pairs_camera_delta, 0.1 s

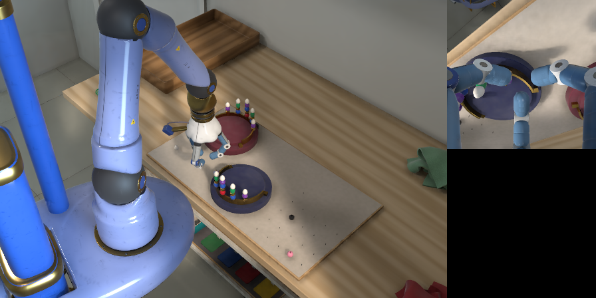R -50 27 1497, 1 73 68, 37 -64 68, 24, tips 0 -20 132, 17 10 132, -18 10 133. Base. Camera 1141, -1 -73 -68

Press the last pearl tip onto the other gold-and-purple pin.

position x=-25 y=-17 z=+41 rotation rx=+0.4 ry=+2.0 rz=+2.2 grip=+1 thumb thumb_x=+0 thumb_y=+0 thumb_z=+0 index index_x=+1 index_y=+0 index_z=+0 middle middle_x=+0 middle_y=+0 middle_z=+0
